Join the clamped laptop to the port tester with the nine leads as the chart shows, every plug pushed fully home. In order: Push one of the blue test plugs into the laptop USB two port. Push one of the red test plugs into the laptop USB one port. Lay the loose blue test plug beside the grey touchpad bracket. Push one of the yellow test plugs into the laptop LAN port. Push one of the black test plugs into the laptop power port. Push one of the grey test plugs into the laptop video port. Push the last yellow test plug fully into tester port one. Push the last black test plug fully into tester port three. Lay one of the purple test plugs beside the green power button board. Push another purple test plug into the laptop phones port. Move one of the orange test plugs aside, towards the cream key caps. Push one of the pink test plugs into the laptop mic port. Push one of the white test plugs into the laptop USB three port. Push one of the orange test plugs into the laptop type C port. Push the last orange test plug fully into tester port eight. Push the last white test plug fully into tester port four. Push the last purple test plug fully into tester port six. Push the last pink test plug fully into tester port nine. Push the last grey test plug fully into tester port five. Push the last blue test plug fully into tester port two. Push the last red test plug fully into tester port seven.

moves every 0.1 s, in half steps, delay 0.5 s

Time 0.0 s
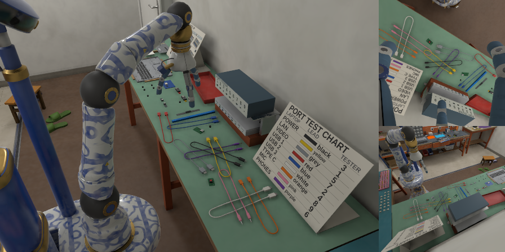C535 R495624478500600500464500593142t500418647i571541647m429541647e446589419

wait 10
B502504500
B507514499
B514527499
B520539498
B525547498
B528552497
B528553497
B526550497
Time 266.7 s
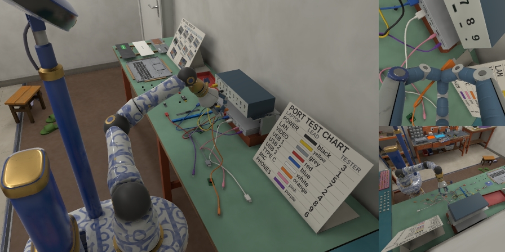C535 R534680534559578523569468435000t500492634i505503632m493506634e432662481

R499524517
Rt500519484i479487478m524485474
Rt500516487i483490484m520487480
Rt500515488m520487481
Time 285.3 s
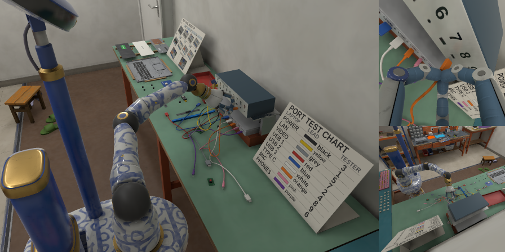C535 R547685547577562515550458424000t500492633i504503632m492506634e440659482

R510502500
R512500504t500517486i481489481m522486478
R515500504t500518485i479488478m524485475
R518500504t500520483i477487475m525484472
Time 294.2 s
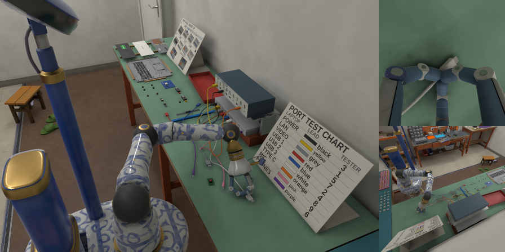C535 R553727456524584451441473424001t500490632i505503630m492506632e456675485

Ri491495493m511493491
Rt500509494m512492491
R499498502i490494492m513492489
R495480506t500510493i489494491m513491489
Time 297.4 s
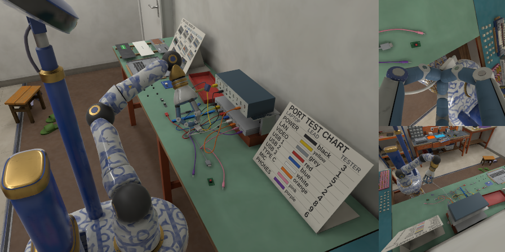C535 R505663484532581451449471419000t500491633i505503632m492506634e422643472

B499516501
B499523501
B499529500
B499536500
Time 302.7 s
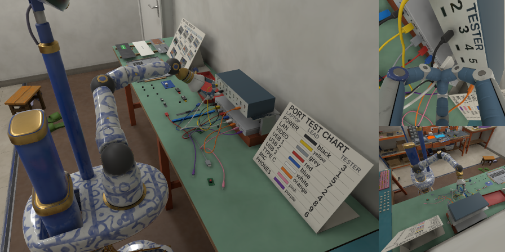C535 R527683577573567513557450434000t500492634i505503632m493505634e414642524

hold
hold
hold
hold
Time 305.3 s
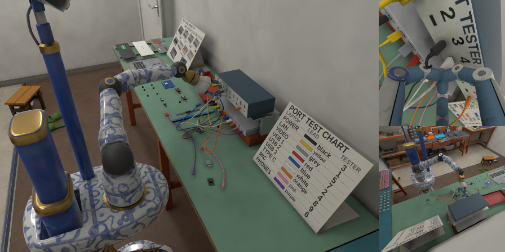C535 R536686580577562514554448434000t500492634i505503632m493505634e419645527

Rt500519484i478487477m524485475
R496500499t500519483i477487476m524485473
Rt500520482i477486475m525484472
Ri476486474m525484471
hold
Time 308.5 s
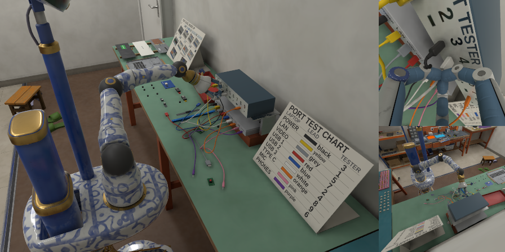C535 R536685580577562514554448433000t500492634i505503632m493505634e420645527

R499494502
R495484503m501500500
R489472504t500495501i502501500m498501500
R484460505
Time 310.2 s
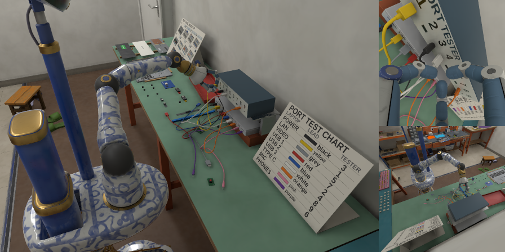C535 R531674581577563514554449433016t500484633i513508633m486508633e417641525

R469498423504562508500e516520512
R471510427505562509500e520518510
R473522428507562508500
R474534429507562508500
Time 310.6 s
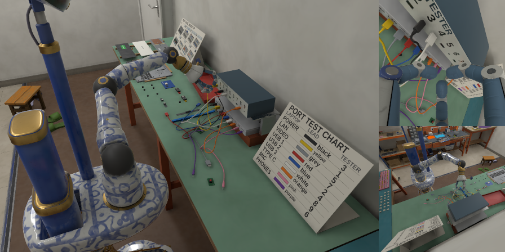C535 R526670570576565494536451421016t500484633i514508633m486508633e415643525

R475546432508562506500
R478558434509562505500
R479564436509560505500
R479568436509560505500
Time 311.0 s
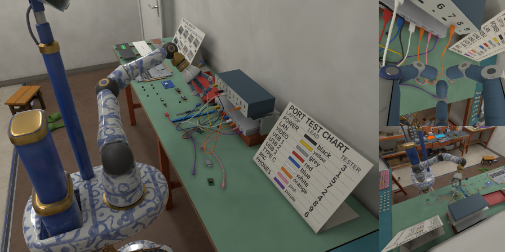C535 R519669554563570468503456410016t500484633i514508633m486508633e416646526

R478568437509560502500e517536511
R478570437510560500500e517536511
R476568436508560499500e515538510
R478568434510560497500
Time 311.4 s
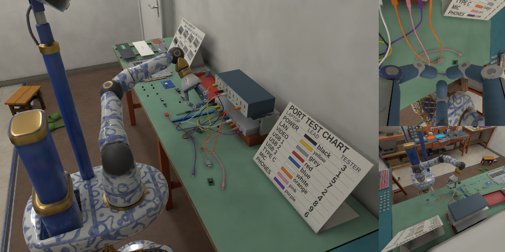C535 R513678539542575450466461414016t500484633i514508633m486508633e419650528

R479570436510558497500
R481570437508554496500
R485560448505538497500
R490548461504522498500
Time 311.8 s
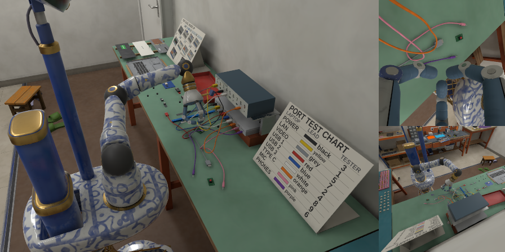C535 R507693526518579442434467433016t500484633i514508633m486508633e422657530

R494526478
R499508492500502500500
R500500500
hold
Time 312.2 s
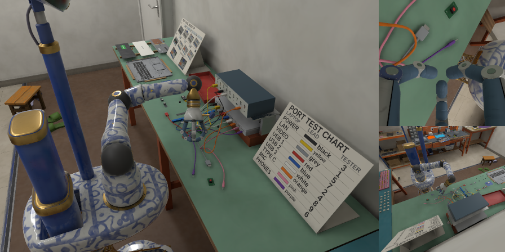C535 R503706514499583444413471460016t500484633i514508633m486508633e425664532

R500502497
R503514480500498500500
R506528459499494502500
R507544442499492502500e496528502
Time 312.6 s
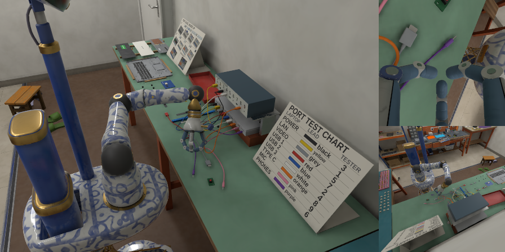C535 R500714507492584446408474473016t500484633i514508633m486508633e425667532

R506556434500492500500
R504554450500494500500
R501544473
R500526490
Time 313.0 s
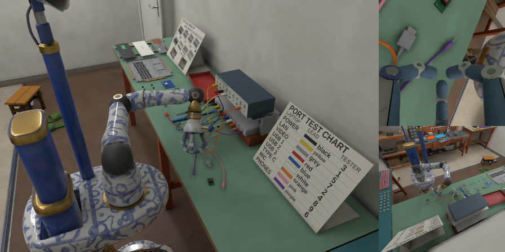C535 R501716505492584446408473472016t500484633i514508633m486508633e425668532

R500510500
hold
Rm500499500
R498506499t500502501i498499500m502498500
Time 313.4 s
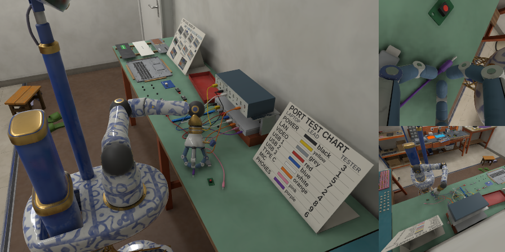C535 R502727493494584446410472468016t500484633i514508633m486508633e424673532

Rt500504501i496497500m503497500
hold
Rt500505500i495497500m504497500
Rt500505500i499500500m504497500
R498504499t500505500m504497500
Rt500505500m500499500
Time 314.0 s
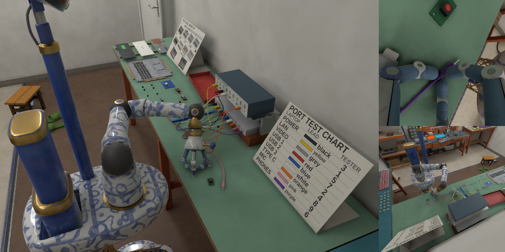C535 R502728493495584446409473468015t500485632i514508633m486509632e424674532

Rt500504497i494498497m505496496
hold
Rt500504497i493497497m506495496
R500502500t500505496i493497497m507495495
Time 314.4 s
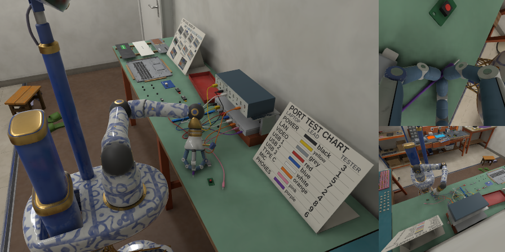C535 R502728493495584446409473467006t500490633i511505632m490506633e424674532

R500496500
R500492500t500506495i494497497m508495494
R500484500t500507495i494497497m509494493e500498500
R500476500t500507495i494497497m509494493e500498500
R500474500t500508495i494496496m510493492e497490500
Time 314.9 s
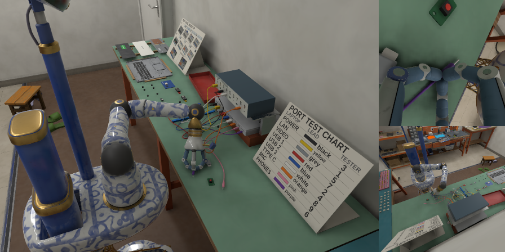C535 R502728493494584446410473467004t500491633i509505631m491506633e424674532

R500478500t500508494i493496495e497486500
R500486500t500509494m511492491e497492500
Rt500510493i492495494m512492490
hold
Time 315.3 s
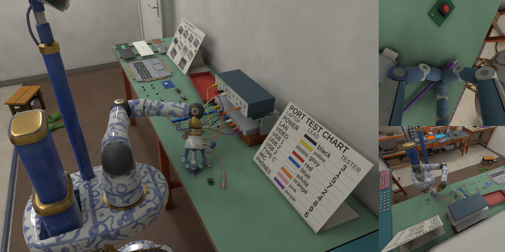C535 R502727493494584446410473467001t500492633i506504630m492506633e424674532

Rt500511492i490494492m513491488
R500496503m514490488
R496482515500496500500t500511491i489493491m515490487
R493464532500490500500
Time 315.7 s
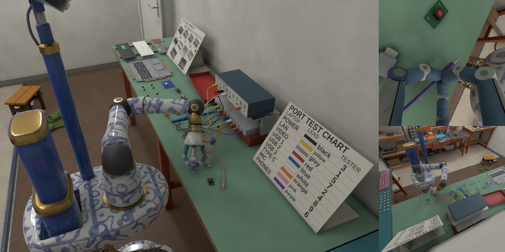C535 R502722493494584446410473467001t500492633i505504630m492506633e424672532

R488444551500484500500t500513490i488492490m516489486
R485428565500482500500
R483420573500476500500t500514489i487492488m517488484e473468492
R485422575498470499500i486491488m518488483e470468489
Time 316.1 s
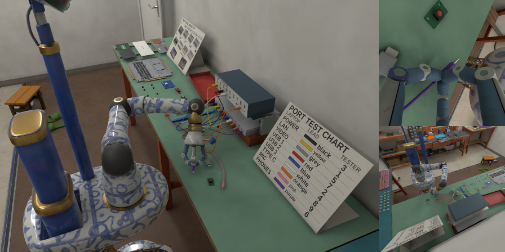C535 R502722493494584445410473467000t500492633i505504630m492506633e424672532

R490430571498464499500t500515488i485491487m518488482e467466487
R494438566499456502500m519487482e468466485
R497448559499452502500t500516487i484490486m520487481
R499454553498452499500i484490485m520487480
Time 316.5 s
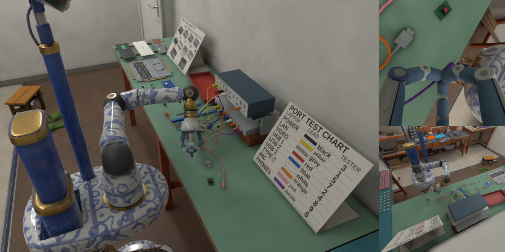C535 R499709505501584445414473457000t500492633i505504630m492506633e419666531

R500458548500452497500t500517486i483490484m521486479
R500460548501452498500t500515488i485491487m519487482
R504462546500452500500
R507464543498452499500i485491486
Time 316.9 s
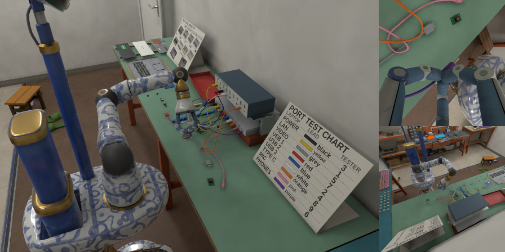C535 R498695520517583447430472434000t500492633i505504630m492506634e412659528

R511468541500452497500
R515470539501452498500e482476484
R520474536501452498500t500517485i483489483m521486478e488476486
R525476533501452498500t500519484i481488481m523485476
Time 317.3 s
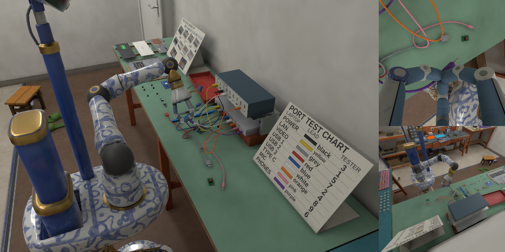C535 R499686530534583456456473415000t500492634i505504631m492506634e406653525

R529480531501450498500t500517485i483489483m521486478
R533482529501450498500t500519484i481488481m523485476
R535486527502452497500t500521482i479487478m525484472
R537488527502452497500
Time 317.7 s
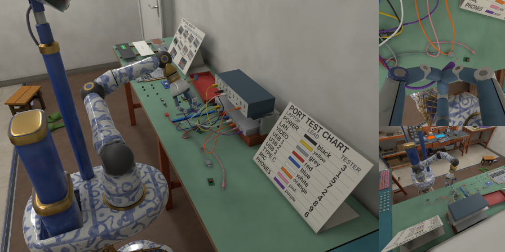C535 R502680539548582469487472405000t500492634i505504631m492506634e402647521

R542494528501452498500
R546498529501454498500
R552508531501456498500e541458494
R555516530502458497500
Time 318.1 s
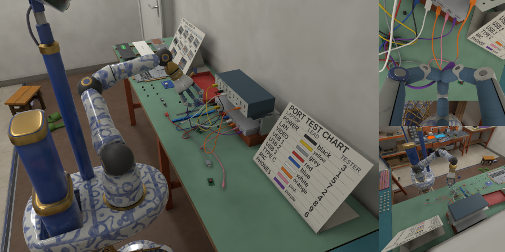C535 R509676546556582488521472406000t500492634i505504631m492506634e402639518

R553522526504466498500
R544520519503476500500
R527512511503486500500
hold
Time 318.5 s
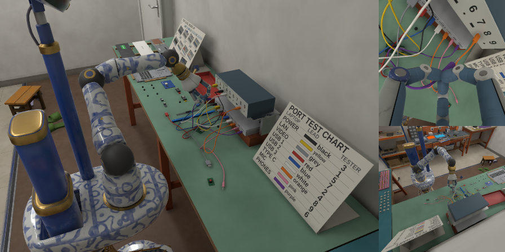C535 R518675553557582507550472418000t500493634i505504631m493507634e406629515

Rt500519483i480487480m524484474
R498500499500500500500t500516487i484490485m520486480
R502502501i484490486m519486481
R511510506500500503500
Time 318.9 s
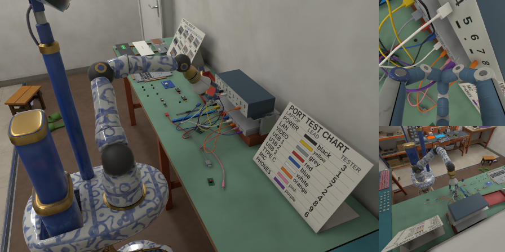C535 R528679558555581520567472431000t500493634i505504631m493507634e417623515

R523518510501502506500
R537526514501504508500
R542528518501504508500
R538522517501502506500t500517486i483489484m521486479
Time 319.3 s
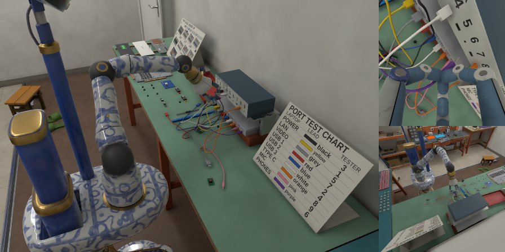C535 R528679558555581521567472431000t500493634i505504631m493506634e418622514

R529514512500500503500t500518484i481488481m522485476
R516506505i482489482m522485477
R506502502t500516487i484490485m520486480
hold
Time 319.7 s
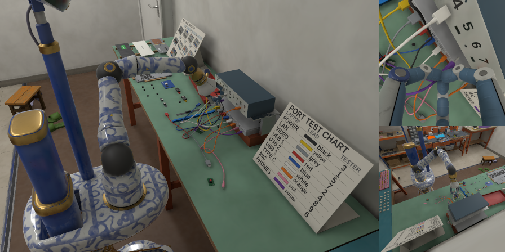C535 R532683560552583521567475430000t500493634i505504631m493506634e424624517

hold
hold
R503498500
R507496501501502498500
